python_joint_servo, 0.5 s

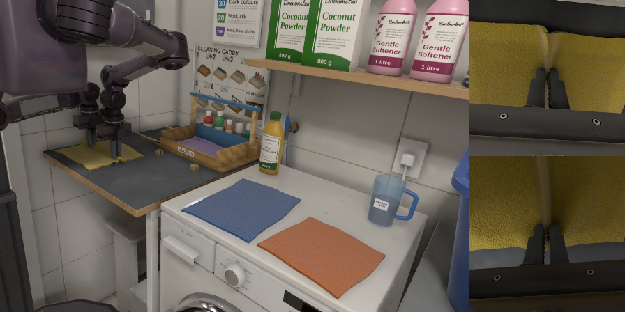R joints 77 -10 -113 83 -68 -10 94, 327 109 870, 0 0 -100, 100 0 0, 6. L joints -22 -8 15 121 -15 -98 88, 326 274 871, 0 0 -100, 100 0 0, 4. Torso joints 834. Base. Camera -294 -907 1321, 74 57 -35, 63 -77 8
right.servo_j([1.351, -0.177, -1.974, 1.453, -1.188, -0.179, 1.642])
right.gripper.move(0.006)
left.servo_j([-0.387, -0.146, 0.258, 2.118, -0.260, -1.705, 1.532])
left.gripper.move(0.004)
torso.move(0.834)
base.move(0.000, 0.000, 0.000)

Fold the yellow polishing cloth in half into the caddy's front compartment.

right.servo_j([1.451, -0.117, -1.902, 1.602, -1.268, -0.212, 1.725])
right.gripper.move(0.007)
left.servo_j([-0.368, -0.149, 0.211, 2.239, -0.191, -1.777, 1.498])
left.gripper.move(0.000)
torso.move(0.835)
